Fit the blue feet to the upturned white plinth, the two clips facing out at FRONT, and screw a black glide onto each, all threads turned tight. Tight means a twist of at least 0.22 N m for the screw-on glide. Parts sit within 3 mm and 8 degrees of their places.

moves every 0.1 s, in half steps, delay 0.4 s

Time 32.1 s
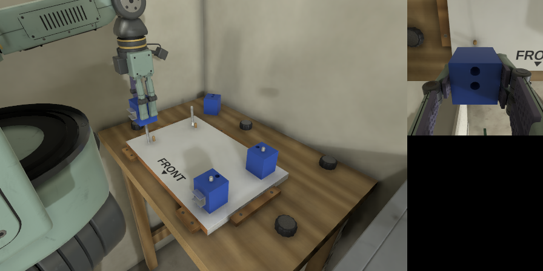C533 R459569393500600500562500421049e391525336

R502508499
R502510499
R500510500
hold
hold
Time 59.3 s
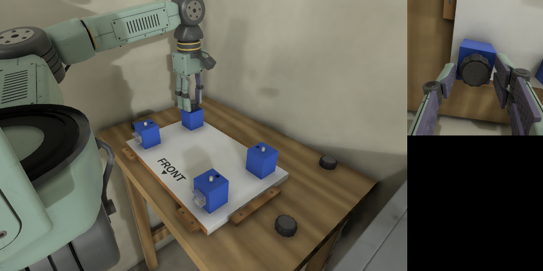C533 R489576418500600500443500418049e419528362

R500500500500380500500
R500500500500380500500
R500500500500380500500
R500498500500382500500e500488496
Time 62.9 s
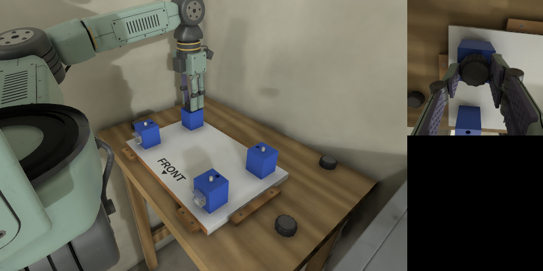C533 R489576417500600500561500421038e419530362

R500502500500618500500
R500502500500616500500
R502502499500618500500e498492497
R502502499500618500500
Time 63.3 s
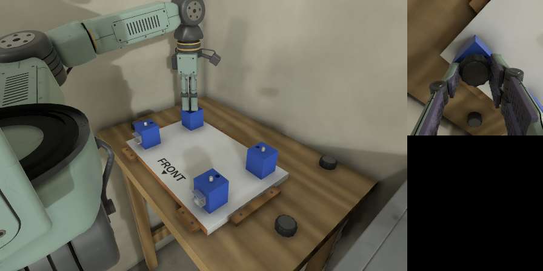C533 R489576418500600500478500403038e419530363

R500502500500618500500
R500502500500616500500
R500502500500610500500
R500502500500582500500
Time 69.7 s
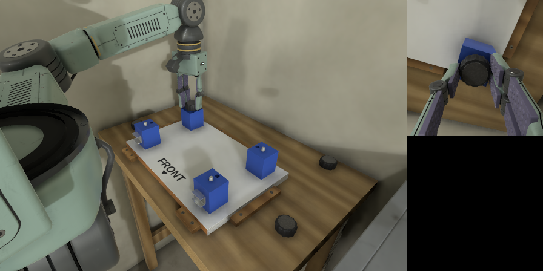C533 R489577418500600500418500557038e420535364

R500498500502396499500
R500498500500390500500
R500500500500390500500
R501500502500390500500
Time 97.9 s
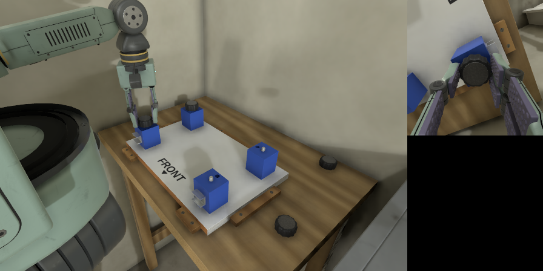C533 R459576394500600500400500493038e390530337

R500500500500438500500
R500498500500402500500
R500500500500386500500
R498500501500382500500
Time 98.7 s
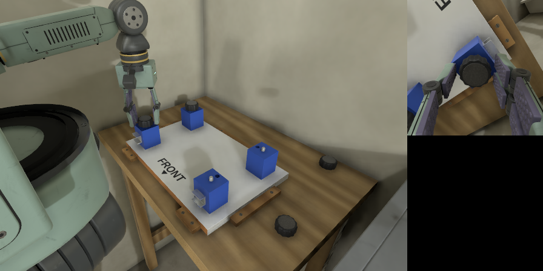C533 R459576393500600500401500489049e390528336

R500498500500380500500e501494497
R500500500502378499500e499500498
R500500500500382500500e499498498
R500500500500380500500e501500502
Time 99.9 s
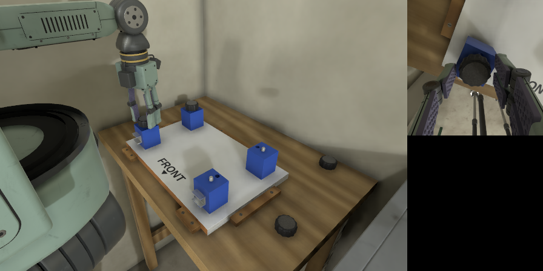C533 R459576393500600500594500465049e392518333

R500500500500380500500e499508503
R500500500500380500500e502496499
R500500500500384500500e505486497
R500500500500398500500e501500502
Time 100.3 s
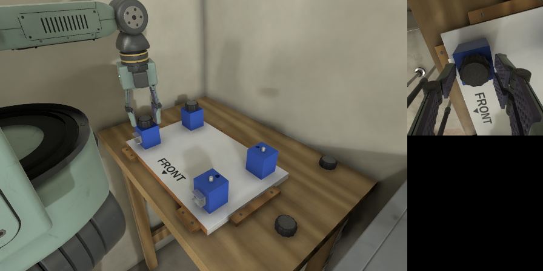C533 R459576393500600500586500551049e392519333

R500500500500422500483
R500500500500486500500e498510504
R499500498500552500500
R500500500500596500500
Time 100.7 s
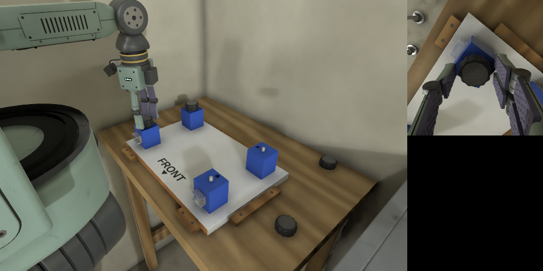C533 R459576394500600500516500599049e392518333

R500500500500614500500
R500500500500618500500
R500500500500620500500
R500500500500622500492e499538513
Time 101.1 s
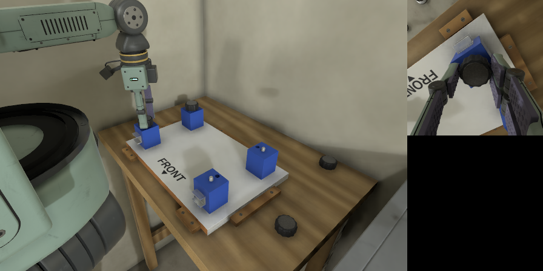C533 R459576393500600500501500600039e391520333

R500500500500618500500e500512504
R500500500500622500500e501502502
R502500499500618500500
R502500499500620500500e499498498
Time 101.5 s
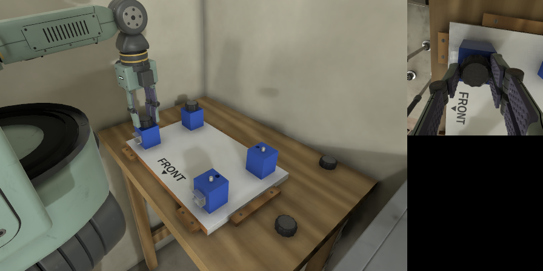C533 R459576393500600500570500572038e390527336

R502500499500620500500
R500500500500620500500e500498500
R499500498500618500500e501490497
R499500498500620500500
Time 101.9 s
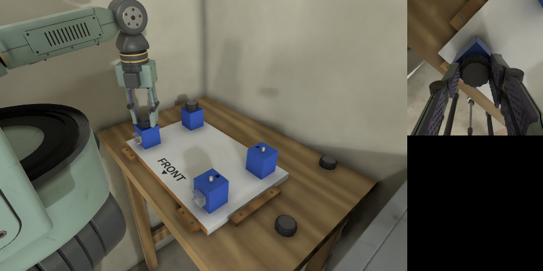C533 R459576394500600500600500491038e390531337

R501500497500622500500e500502500
R499500498500622500500e502494499
R499500498500620500500
R499500498500618500500e502494499
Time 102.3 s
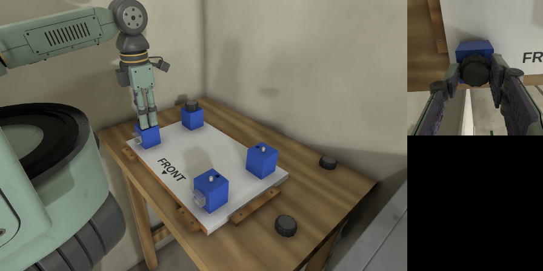C533 R459576394500600500547500412038e390530336

R499500498500620500500
R499500498500622500500e498508501
R499500498500622500500e498496497
R499500498500622500500
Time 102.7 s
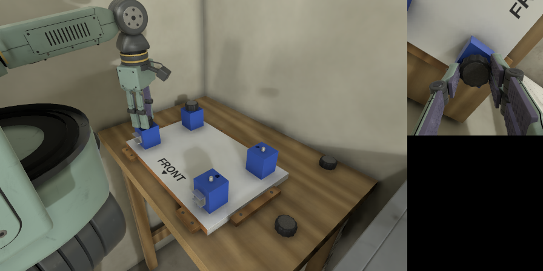C533 R459576394500600500461500408038e390531337

R500500500500618500500e498518504
R500500500500602500500
R500500500500582500500
R500500500500550500500
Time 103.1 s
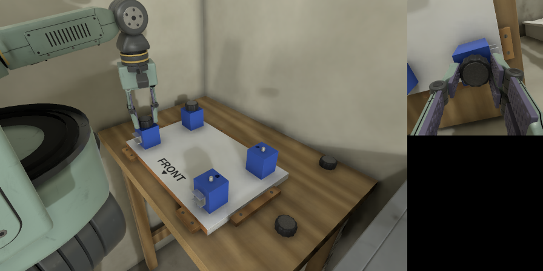C533 R459577394500600500404500473038e390530337

hold
hold
R500500500500500500500
R500500500500494500511
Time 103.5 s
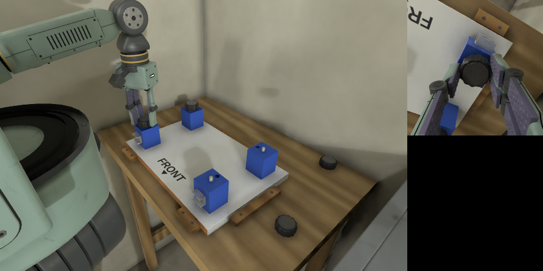C533 R459577393500600500412500547038e390534338

R500500500500464500500
R500500500500432500500
R498500501500406500500
R498500501500396500500
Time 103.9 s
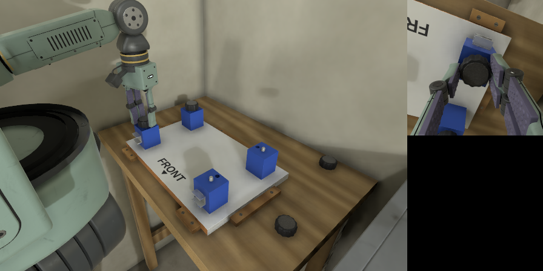C533 R459577393500600500416500553038e390535338

R500500500500388500500
R500500500500390500500
R500500500500390500500e503460486
R500500500500390500500
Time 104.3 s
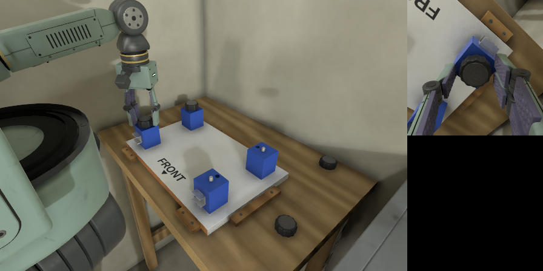C533 R459577393500600500401500512049e390532337

R500500500500390500500
R500500500502390499500
R500500500502390499500e500494496
R500500500500388500500
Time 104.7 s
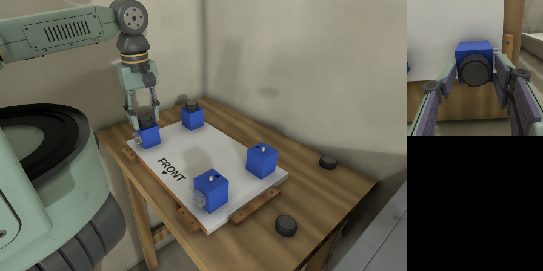C533 R459577394500600500424500435049e391524335

R500500500500388500500e501502502
R500498500500388500500e498504501
R499500498500390500500e500500500
R500500500500390500500e500502500
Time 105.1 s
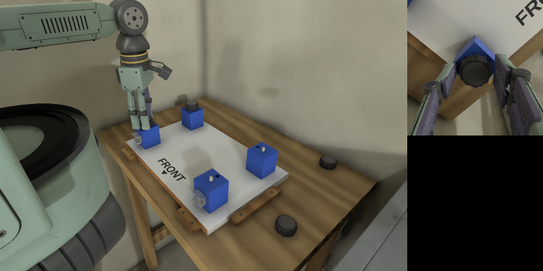C533 R459577394500600500496500400049e392519333

R500500500500388500500
R500500500500390500500e499504503
R500500500500388500500e498502501
R500502500500388500500e498504501
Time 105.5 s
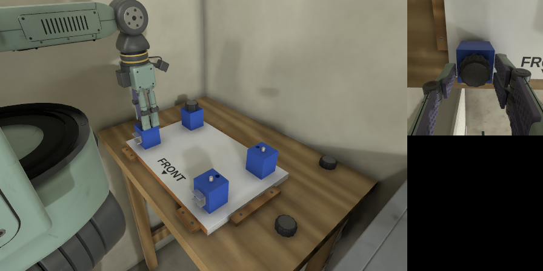C533 R459577394500600500571500429049e392518333

R500500500500388500500e500500500
R500500500500390500500e502496499
R500500500500388500500e500502500
R500500500500392500500
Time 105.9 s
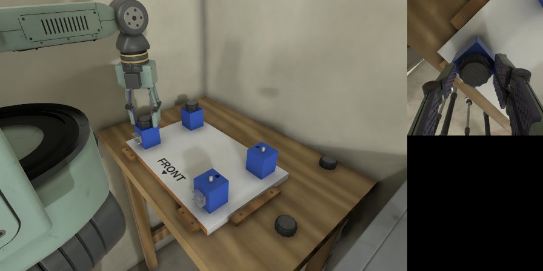C533 R459577393500600500600500494049e392519333

R500500500500402500500e498506501
R500498500500420500483e496514505
R500500500500472500500
R500500500500524500500
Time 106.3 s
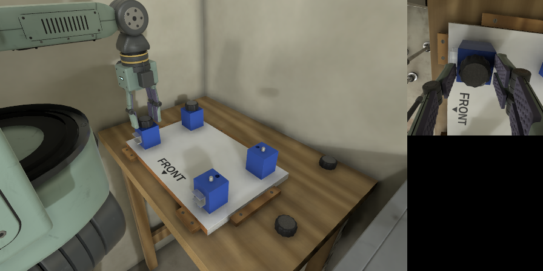C533 R459577394500600500564500577049e392518333

R500500500500572500500
R500500500500604500500
R500500500500618500500
R502500499500620500491
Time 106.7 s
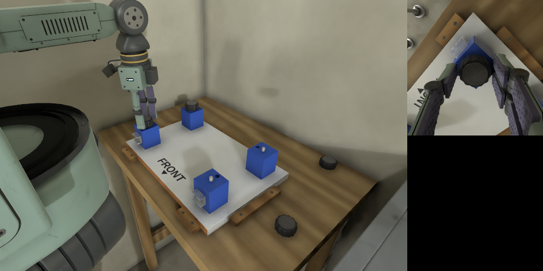C533 R459577394500600500517500598043e391520333

R502500499500618500500e496542512
R502500499500618500500e499518506
R500500500500620500500e500500500
R500500500500616500500
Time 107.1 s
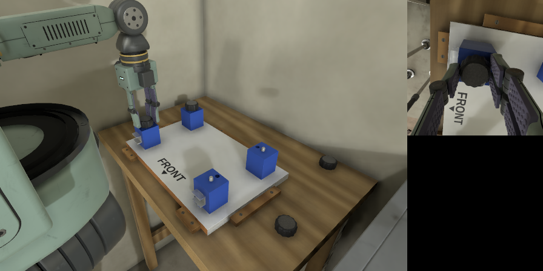C533 R459577394500600500568500574038e390525335

R499500498500588500500
R499500498498556501500e501502502
R499500498498542501500e501482494
R499500498500540500500e501482494
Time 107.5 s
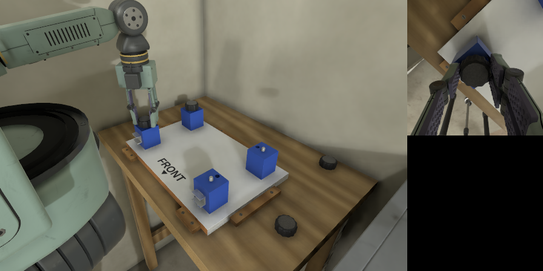C533 R459577394500600500599500484038e390530336

R499500498500540500500
R499500498500544500500
R499500498500572500500
R499500498500600500500e502496499
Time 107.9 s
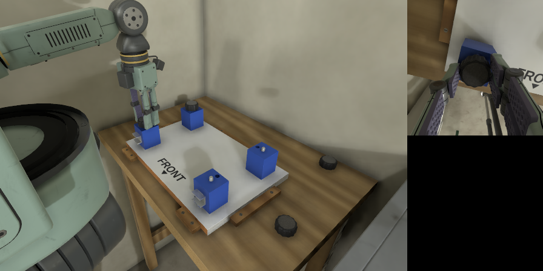C533 R459577394500600500578500438038e390530337

R500500500500614500500e502492499
R500500500500614500500
R500500500500578500500e502502503
R500500500500542500500e501482494
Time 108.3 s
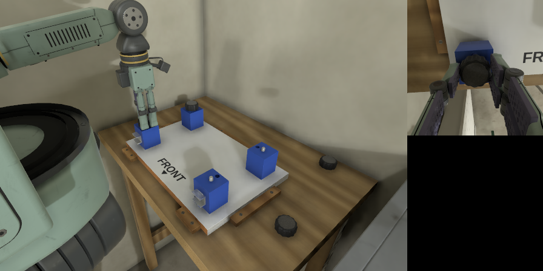C533 R459577394500600500548500412038e390531337

R500500500500526500500e501480494
R500500500500522500500
R500500500500522500500
R500500500500522500500
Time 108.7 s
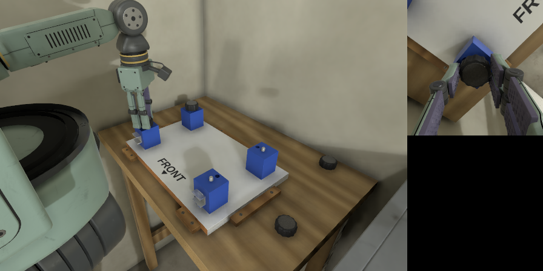C533 R459577394500600500480500402038e390531337

R500500500500528500500
R500500500500534500500
R500500500500538500500
R500500500500536500500
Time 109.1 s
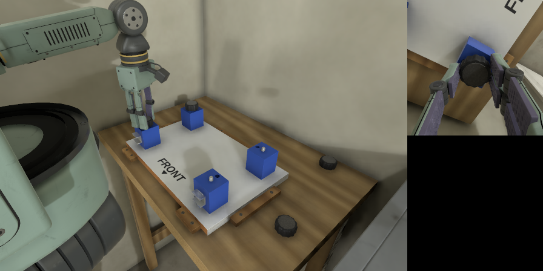C533 R459577393500600500458500409038e390529336

R500500500500536500500
R500500500500538500500e500490496
R500500500500538500500e502472492
R500500500500536500500
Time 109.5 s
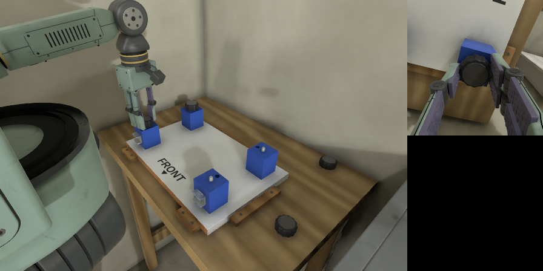C533 R459577393500600500438500422038e390531337

R500500500500494500500e498508501
Re498508501
hold
hold
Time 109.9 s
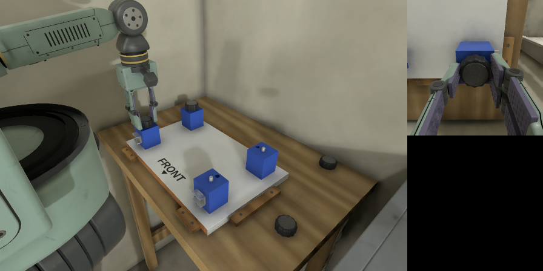C533 R459577393500600500419500442038e390529336

hold
R498500501500514500500
R498500501501528502500
R498500501501532502500
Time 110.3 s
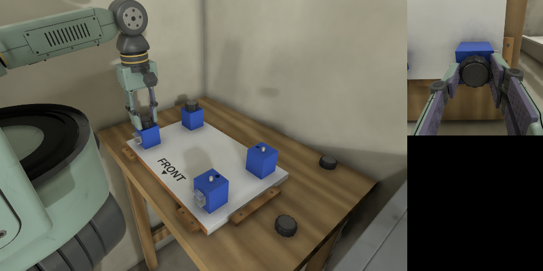C533 R459577393500600500420500440038e390530336

R498500501500528500500
R499500503500520500500
hold
hold
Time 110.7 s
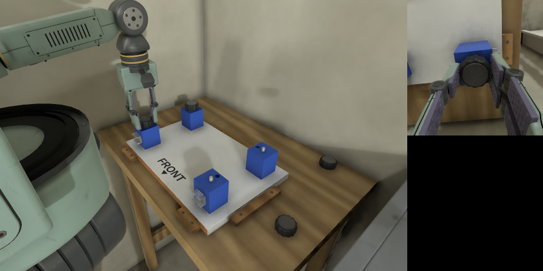C533 R459577393500600500413500450038e390531337

R500500500500500500500
hold
hold
hold
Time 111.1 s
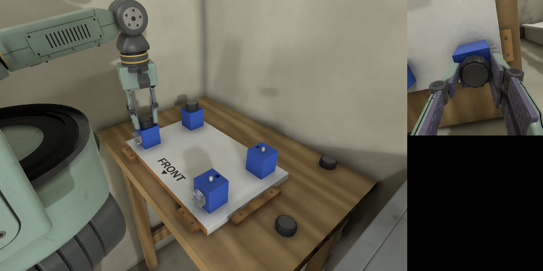C533 R459577393500600500409500459038e390532337

R500500500500498500510
R500500500500498500509
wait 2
R500500500500500500509
R500492500
R502482499
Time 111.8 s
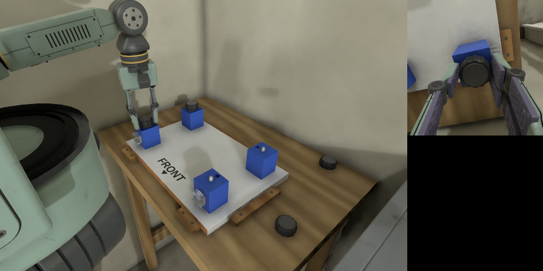C533 R459577393500600500409500458040e390532337

R518468484501484502500
R541460464501462502500
R566470444500438500500
R584486428501420497500
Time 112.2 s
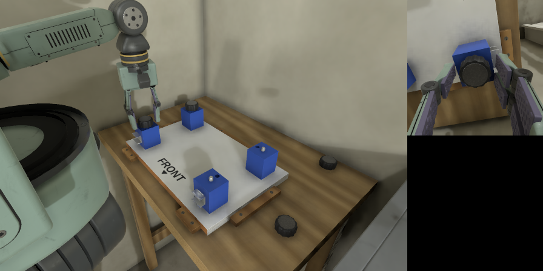C533 R459576393500600500409500458055e390531337

R593496420499410498500
R592500421499410498500
R592502421499410498500e545472533
R592500421499410498500e551498551
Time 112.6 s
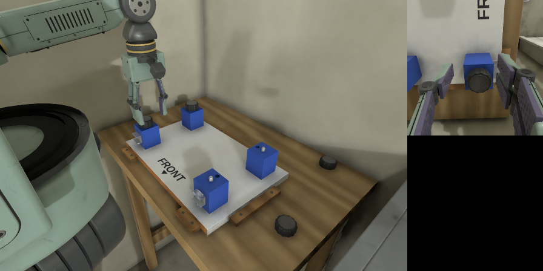C533 R467569386500600500423500436056e393524338

R590500422499412498500e560496554
R592500421499412498500e571482549
R591504423499412498500e580478549
R592512421499412498500e590494557
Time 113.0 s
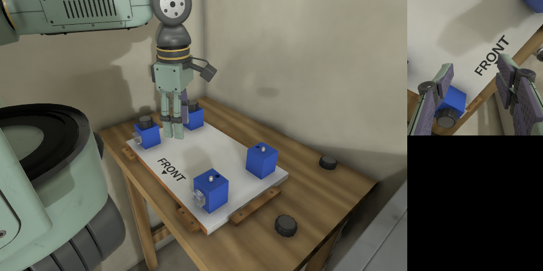C533 R487569369500600501480501402056e401513341

R591526423499412498500e601498555
R590548422499412498500e609478538
R589566424501414497500e618486534
R586574427501416497500e625530549
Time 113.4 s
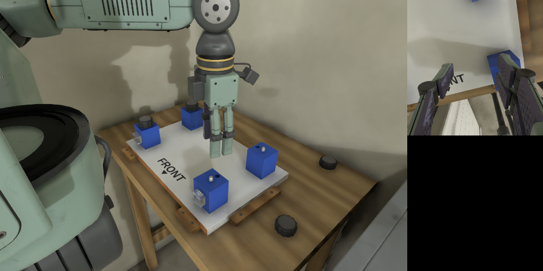C533 R506569352499600501544501410056e416510352

R580574433498424497500e624568554
R554552454499448498500e587568540
R529528475499472498500e547552522
R511510491501488497500e515526509
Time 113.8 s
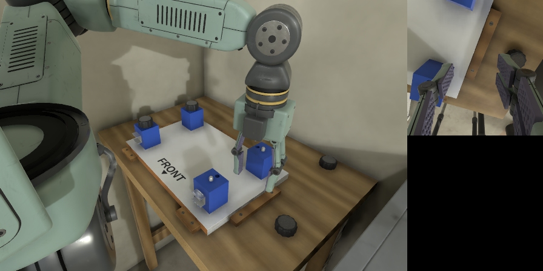C533 R525578336499600501589501454056e440506362

R503504498
hold
hold
R500514500
